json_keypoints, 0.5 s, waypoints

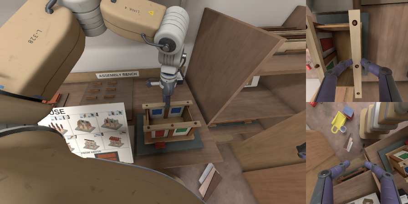R 293 -296 287, -1 0 -100, 1 100 0, 34, tips 0 -25 146, 0 25 147. L 392 109 170, -1 -2 -100, 86 51 -2, 15, tips 0 16 145, 0 -16 146. Base. Head 25 50. Camera 89 31 550, 58 27 -77, 42 -91 0
{"right": {"points": [293.9, -296.3, 407.3, 292.7, -323.1, 287.2, 293.1, -268.8, 287.4], "thumb": [0.0, -25.3, 146.2], "index": [0.0, 25.5, 146.7]}, "left": {"points": [393.5, 110.4, 290.0, 407.1, 117.4, 169.7, 377.0, 99.7, 170.3], "thumb": [0.0, 15.5, 145.1], "index": [0.0, -16.0, 146.2]}, "base": [0.0, 0.0, 0.000], "head": [0.435, 0.873]}

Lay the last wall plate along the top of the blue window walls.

{"right": {"points": [293.7, -296.2, 407.4, 292.4, -323.2, 287.4, 292.8, -268.8, 287.5], "thumb": [0.0, -25.6, 146.2], "index": [0.0, 25.4, 146.7]}, "left": {"points": [392.8, 110.5, 278.1, 400.5, 113.0, 157.9, 382.7, 102.6, 158.3], "thumb": [0.0, 1.9, 139.1], "index": [0.0, 6.0, 136.0]}, "head": [0.433, 0.873]}
